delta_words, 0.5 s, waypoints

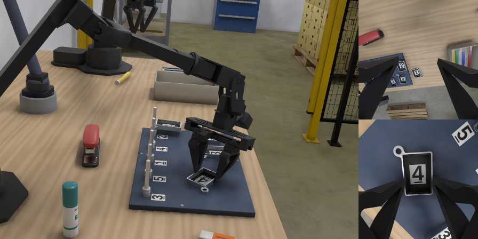R 98 447 797, -15 97 -20, -81 -1 59, 44. L -88 225 1155, -5 100 -5, 27 6 96, 66. Camera 472, 3 38 92, 100 -8 0

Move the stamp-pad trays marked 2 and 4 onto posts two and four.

R left 3 up 51 away 7 cw 3 close 10 L right 0
